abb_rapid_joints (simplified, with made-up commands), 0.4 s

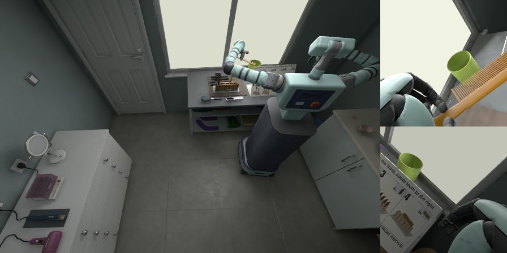R joints 64 82 -50 121 102 -75 69, 453 -230 1123, -11 15 -98, 97 22 -7, 50, tips 13 8 105, 18 71 106, 4 71 105. L joints 51 81 -38 94 114 -71 21, 520 357 1105, -6 -9 -99, -92 40 2, 4, tips 15 -27 91, 15 -49 92, 5 -38 53. Torso joints 326. Base. Camera -887 673 1996, 56 9 -82, 10 -99 -4
T_ROB_R: MoveAbsJ [64.3,82.3,-50.4,120.6,101.7,-74.8,68.7], v10, fine, tool0;
T_ROB_R: g_MoveTo 50.4;
T_ROB_R: Set_thumb [13.1,7.8,104.7];
T_ROB_R: Set_index [17.9,70.7,105.6];
T_ROB_R: Set_middle [3.9,70.9,105.2];
T_ROB_L: MoveAbsJ [51.0,80.7,-38.5,93.7,114.4,-71.4,21.0], v10, fine, tool0;
T_ROB_L: g_MoveTo 3.9;
T_ROB_L: Set_thumb [14.8,-27.2,90.9];
T_ROB_L: Set_index [15.3,-49.1,91.9];
T_ROB_L: Set_middle [5.0,-38.3,53.1];
Set_torso [325.6];
Set_base [0.0,0.0,0.0];

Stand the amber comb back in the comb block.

T_ROB_R: MoveAbsJ [64.4,82.2,-50.4,120.6,101.6,-74.8,68.8], v60, fine, tool0;
T_ROB_R: Set_thumb [13.2,7.8,104.7];
T_ROB_R: Set_middle [3.9,71.2,105.5];
T_ROB_L: MoveAbsJ [53.4,78.4,-39.9,95.0,112.0,-72.3,24.9], v30, fine, tool0;
T_ROB_L: g_MoveTo 0.0;
T_ROB_L: Set_thumb [15.9,-34.0,87.8];
T_ROB_L: Set_index [16.2,-43.8,89.5];
T_ROB_L: Set_middle [5.0,-38.3,53.0];
Set_base [-1.7,19.1,0.3];
